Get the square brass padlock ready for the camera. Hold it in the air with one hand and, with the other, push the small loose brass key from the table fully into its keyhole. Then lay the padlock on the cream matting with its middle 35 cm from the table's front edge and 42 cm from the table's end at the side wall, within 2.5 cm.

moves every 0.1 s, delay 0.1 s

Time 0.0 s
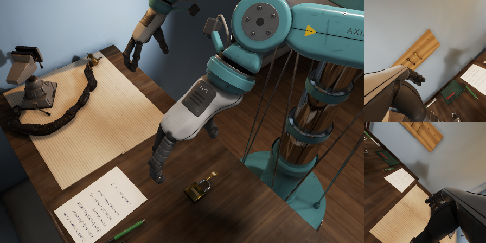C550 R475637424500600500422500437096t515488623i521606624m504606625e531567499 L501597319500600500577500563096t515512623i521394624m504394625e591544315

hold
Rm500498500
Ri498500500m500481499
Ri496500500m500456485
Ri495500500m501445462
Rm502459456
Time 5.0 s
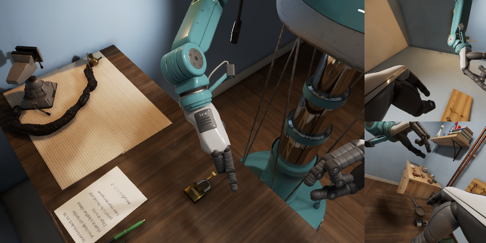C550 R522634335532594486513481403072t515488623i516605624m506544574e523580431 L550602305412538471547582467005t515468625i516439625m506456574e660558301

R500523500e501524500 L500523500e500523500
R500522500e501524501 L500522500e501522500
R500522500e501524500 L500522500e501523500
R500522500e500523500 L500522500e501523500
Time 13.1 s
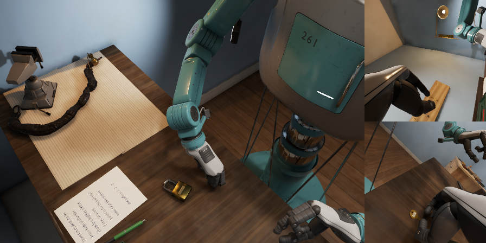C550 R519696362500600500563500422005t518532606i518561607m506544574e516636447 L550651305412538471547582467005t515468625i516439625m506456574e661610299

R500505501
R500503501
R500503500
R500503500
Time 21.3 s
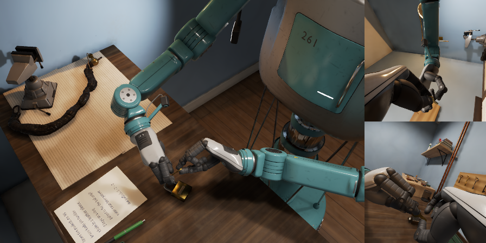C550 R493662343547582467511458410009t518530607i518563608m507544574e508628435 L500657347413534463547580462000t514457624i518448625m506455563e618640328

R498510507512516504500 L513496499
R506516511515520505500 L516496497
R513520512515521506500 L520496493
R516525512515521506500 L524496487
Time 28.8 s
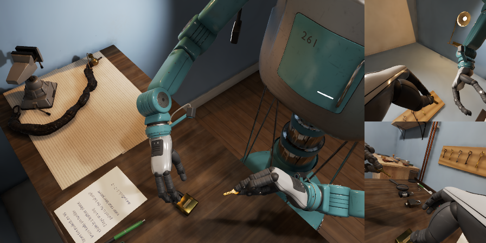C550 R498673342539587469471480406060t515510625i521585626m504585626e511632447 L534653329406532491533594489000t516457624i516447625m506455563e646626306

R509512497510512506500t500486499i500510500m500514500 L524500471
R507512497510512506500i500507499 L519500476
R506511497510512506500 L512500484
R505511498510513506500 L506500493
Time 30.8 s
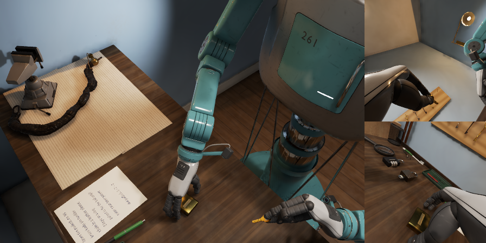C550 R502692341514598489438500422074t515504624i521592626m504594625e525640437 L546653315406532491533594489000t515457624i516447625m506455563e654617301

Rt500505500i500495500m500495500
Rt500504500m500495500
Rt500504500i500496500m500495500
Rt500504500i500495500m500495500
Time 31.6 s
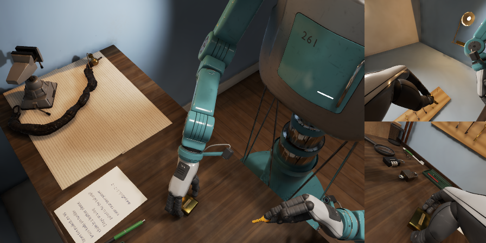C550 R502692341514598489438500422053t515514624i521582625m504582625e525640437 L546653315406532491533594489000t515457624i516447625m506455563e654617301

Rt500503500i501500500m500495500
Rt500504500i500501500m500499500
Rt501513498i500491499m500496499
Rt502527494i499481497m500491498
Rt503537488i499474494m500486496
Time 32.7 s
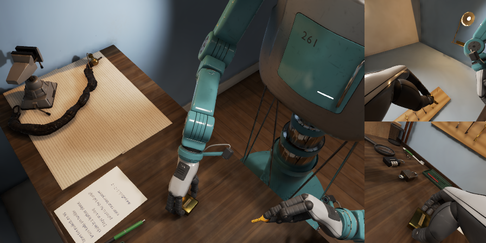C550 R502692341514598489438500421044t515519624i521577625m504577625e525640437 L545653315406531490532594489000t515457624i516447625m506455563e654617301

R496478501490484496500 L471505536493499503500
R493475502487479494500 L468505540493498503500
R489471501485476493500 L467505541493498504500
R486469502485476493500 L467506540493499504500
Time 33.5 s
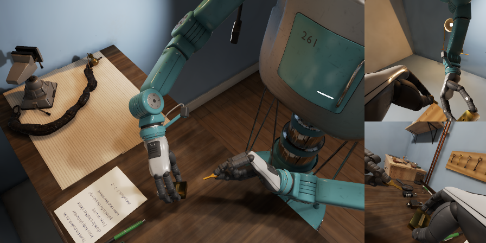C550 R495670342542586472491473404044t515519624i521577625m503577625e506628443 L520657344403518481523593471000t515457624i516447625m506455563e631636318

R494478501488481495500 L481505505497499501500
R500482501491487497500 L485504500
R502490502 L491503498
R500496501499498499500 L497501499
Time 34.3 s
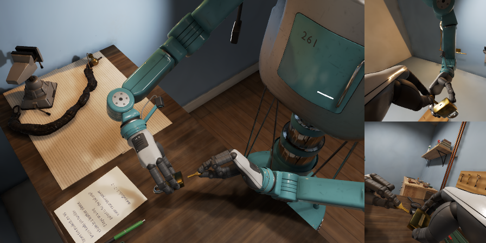C550 R493661342555578470512458410044t515518624i521577625m503577625e503623433 L512659345403516480522592467000t515457624i516447625m506455563e622638323

L494501501
L495502500500499498500
L497501499
hold
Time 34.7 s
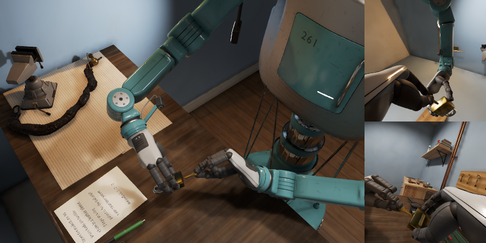C550 R493661342555578470512458410044t515518624i521577625m503577625e503623433 L510660345404519477525591467000t515457624i516447625m506455563e621639324

hold
L500499500
L500499499
L499499499
L498500499
L497501499
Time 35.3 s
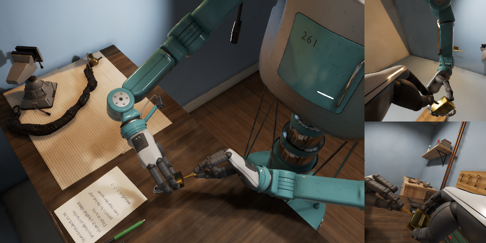C550 R493661342555578470512458410044t515518624i521577625m503577625e503623433 L510659345404519477526591467000t515457624i516447625m506455563e621638323

L497501500
hold
R501499500
hold
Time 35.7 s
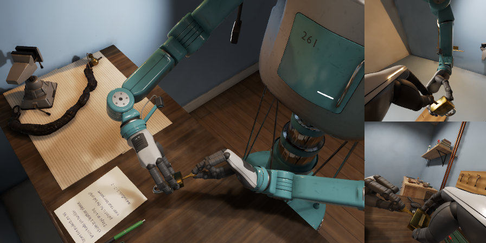C550 R493661342554578470511458410044t514518624i521577625m503577625e503623433 L509660345404519477525591467000t515457624i516447625m506455563e620638324

hold
L501500500
L503499501
hold
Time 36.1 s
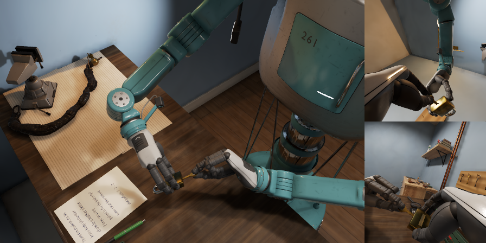C550 R493661342554578470511458410044t514518624i521576625m503577625e503623433 L509660345404519477526591467000t515457624i516447625m506455563e620638324

hold
hold
L499501499
L498501499
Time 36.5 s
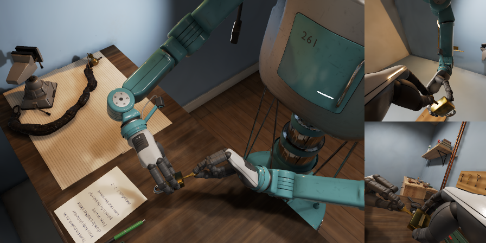C550 R493661342555578470512458410044t514518624i521576625m503577625e503623433 L509660345404519477526591467000t515457624i516447625m506455563e620638323

L498500500
hold
L499500500
hold
hold
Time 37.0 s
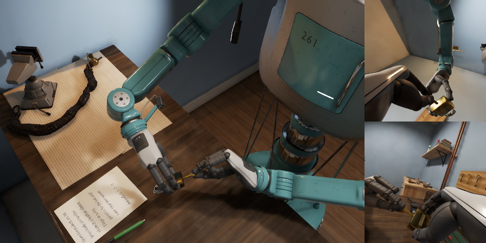C550 R493661342555578470512458410044t514518624i521576625m503577625e503623433 L509660345404519477526591467000t515457624i516447625m506455563e620638324

hold
L499501499
L497501499
L495501499
L495501499
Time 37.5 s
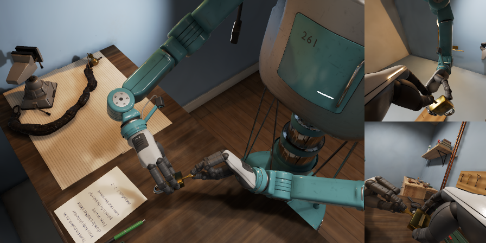C550 R493661342555578470511458410044t514518624i521576625m503577625e503623433 L508660345404519477525591467000t515457624i516447625m506455563e619638324

L495501498
L495501498
L494501499
L495502499
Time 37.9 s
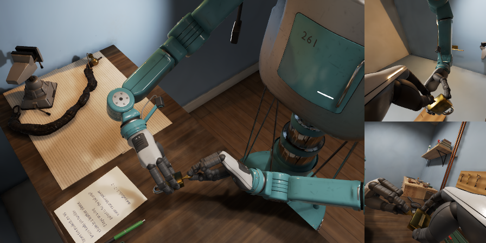C550 R493661342554578470511458410044t514518624i521576625m503577625e503623433 L506661344404519477525591467000t515457624i516447625m506455563e617638324

Rt506539487i500474493m501485496 L495502498
L494502498
L493502498
L494501498t505478490i505525487
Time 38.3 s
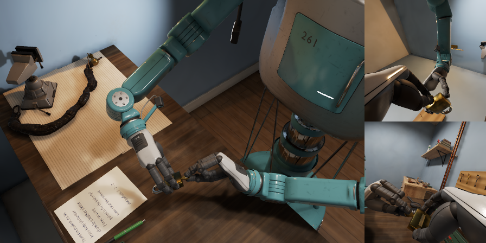C550 R493661342554578470511458410044t513518624i521576625m504577625e503623433 L504661344404518477525591467000t515457624i516447625m506455563e615638325

L498500500
L502499500
L503499500
hold
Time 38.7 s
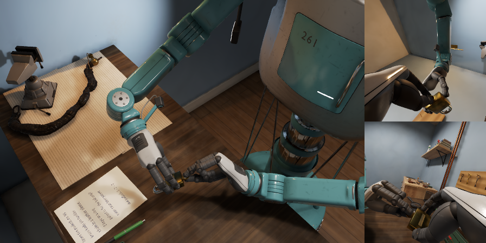C550 R493661342554578470511458410044t514518624i521576625m504577625e503623433 L504661344404519477525591467000t515457624i517447625m506455563e614638325

L501500501
hold
hold
Lt503486494i502516493
Lt500498499i500503499
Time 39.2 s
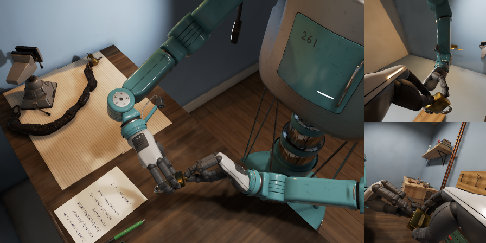C550 R493661342555578470512458410044t515518624i522576625m504577625e504623433 L504661344404519477526591467000t515457624i516447625m506455563e615638325

Lt500501500i500499500
Lt500501500i500498500
Lt501501500i500498500
Lt501502500i500498500
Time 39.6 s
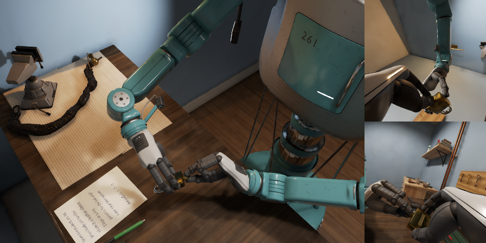C550 R493661342555578470511458410044t515518624i522576625m504577625e503623433 L504661344404519477525591467000t515460624i516444625m506455563e615638325

Lt500509500i499492500m500500502
Lt500511500i499491500m500503504
Lt500508500i499494500m500501507
Lm500500504
Lm500500502
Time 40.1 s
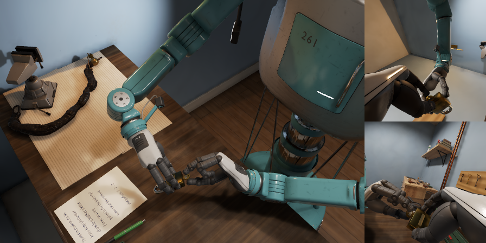C550 R493661342555578470512458410044t515518624i522576625m504577625e503623433 L504661344404519477525591467008t515470624i515436625m506457567e615638325

Lm500500502
hold
Lm500500502
R497500501 L502499501m500500502
R491501502 L508497502m500500502
R485502504501503500500 L515495504m500500502
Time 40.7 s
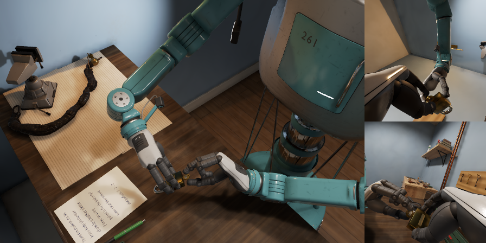C550 R493662343555578470512458410044t515518624i522576625m504577625e503623433 L504661344404519477525591467009t515470624i515436625m507457572e615638325

R480504508504510501500 L521494505m500499502
R474505513507517501500 L524492507
R468505519509521501500 L525492508
R463506523510522501500 L521493506
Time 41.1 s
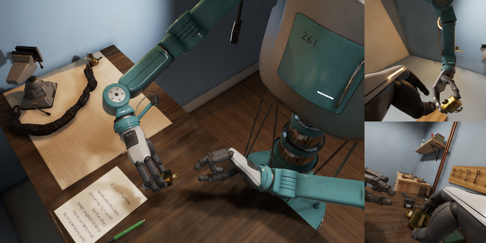C550 R485663346550580468500463407044t515518624i522576625m504577625e502623437 L512659346404519477526591467009t515470624i515436625m507457574e623638323

R459508526510523501500 L511496503
R457509528509523501500
R456509530509523501500
R457509530510523501500
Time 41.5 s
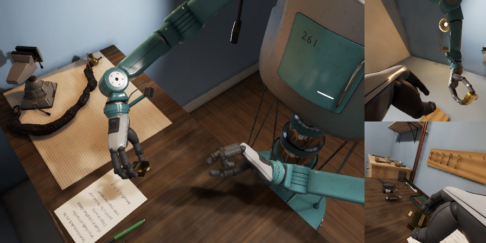C550 R467667356538586465469476408044t515518624i522576625m504577625e500622449 L518657348404519477526591467009t515470624i515436625m507456574e629638321

R458511529510523501500e493490517 L501500500
R457512529509523501500e493490512
R457514530510523501500
R459515529510523501500
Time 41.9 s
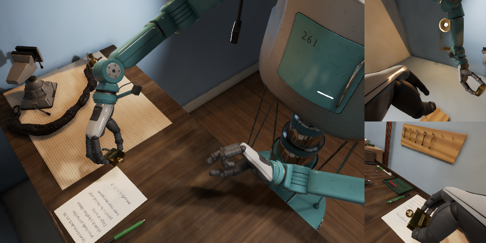C550 R449672368525591467440488421044t515518624i522576625m504577625e497619456 L518657348404519477525591467009t515470624i515436625m507456574e628638321

R461517528510524501500
R465520525510524501500t506539486
R472520519510523501500
R480520513510521501500
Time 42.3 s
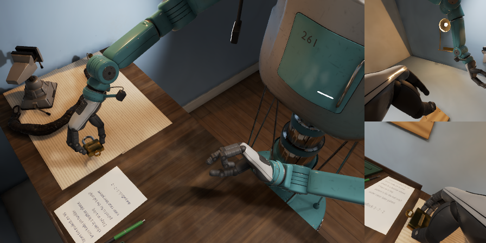C550 R432680380514595474417497445044t516518624i522576625m504577625e496617455 L518657348404519477526591467009t515470624i515436625m507456574e629638321

R488520507508517501500 L500500500
R494516504505512501500
R499509501503506501500
Rt502539486m500487496
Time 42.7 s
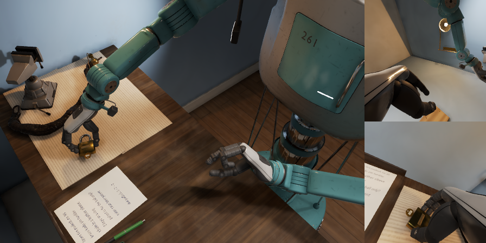C550 R425688385508598481406501467044t518518624i522576625m504576625e496618448 L518657348404519477526591467009t515470624i515436625m507456574e628638321

R501500500
hold
R500500500500499500500
R500502500500498500500
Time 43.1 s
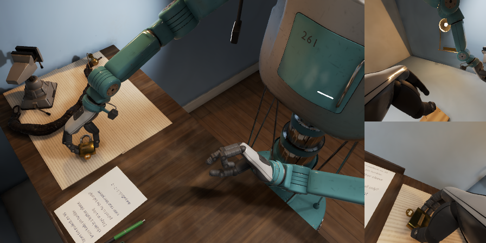C550 R425689385507598482405501468044t517518624i522576625m504577625e497618447 L518657348404519477526591467009t515470624i515436625m507456574e628638321

R499503500500497501500
R499503500500497501500
R499503500500497500500
R500503500
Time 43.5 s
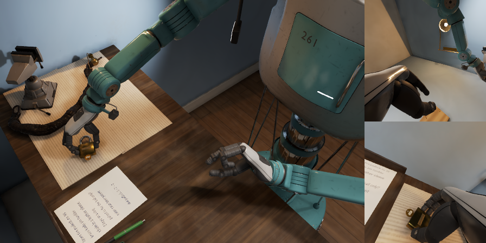C550 R425690385507598482406500465044t517518624i522576625m504577625e497618446 L518657348404519477526591467009t515470624i515436625m507456574e628638321

R499503500t502539487
R499504501
R500504501
R500499500
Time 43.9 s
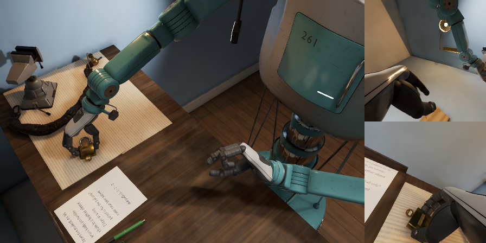C550 R425691385507598482407500463044t517518624i522576625m504577625e497618444 L518657348404519477525591467009t515470624i515436625m507456574e628638321

hold
hold
hold
hold
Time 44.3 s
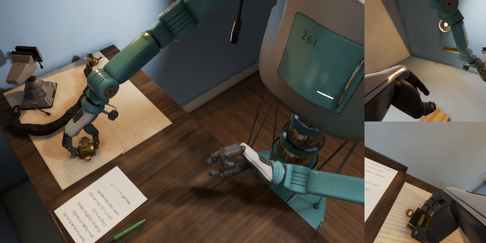C550 R425691385508598483407501463044t516518624i522576625m504577625e497618444 L518657348404519477526591467009t515470624i515436625m507456574e628638321

Rt502539487m501486497
R501500500t501532491i499479495m501489497
Rt500513498i499492499m500496499
Rt501500500i500501500m499500500
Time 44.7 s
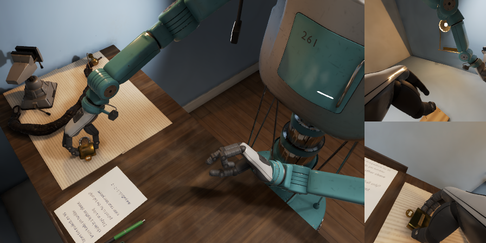C550 R425691385507598483407501464044t515518624i522576626m504577625e497618444 L518657348404519477525591467009t515470624i515436625m507456574e628638321

Rt501499500m499501500
Rt501499500i500502500m500501500
Rt501498500i500502500m500502500
Rt500495500i500505500m500505500
Rt500489500i500509500m500510500
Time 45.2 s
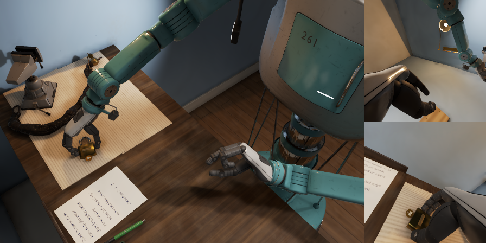C550 R425691385508598483407501463049t516515625i521579626m504579626e497618444 L518657348404519477526591467009t515470624i515436625m507456574e628638321

Rt499492500i500507500m500508500
Rt500496500i500503500m500503500
hold
Rt500501500
hold
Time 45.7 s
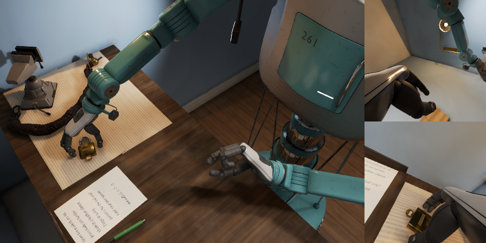C550 R425691385508598483407501464066t515506625i521587626m504587626e497618444 L518657348404519477525591467009t515470624i515436625m507456574e628638321

R500495500
R500489500
R501483500
R502478499
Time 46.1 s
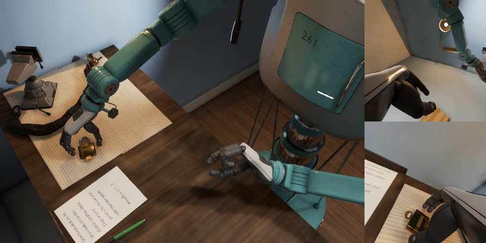C550 R425688385508598483407501464065t515507625i521587626m504587626e496618446 L518657348404519477525591467009t515470624i515436625m507456574e628638321

R505472497
R508468495
R513466492
R517467490
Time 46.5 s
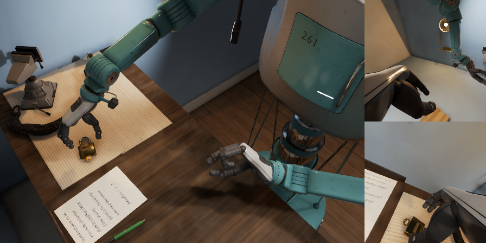C550 R428676383507598483407500464065t515507625i521587626m504587626e495616453 L518657348404519477525591467009t515470624i515436625m507456574e628638321

R513479492
hold
hold
hold
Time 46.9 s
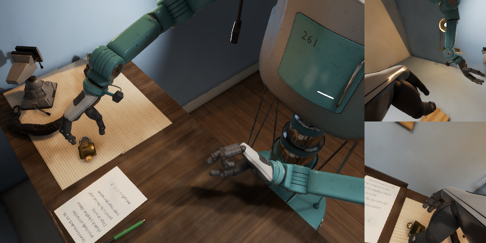C550 R432669381507598483407501464065t515507625i521587626m504587626e495615457 L518657348404519477525591467009t515470624i515436625m507456574e628638321

R500499500
hold
hold
hold
hold
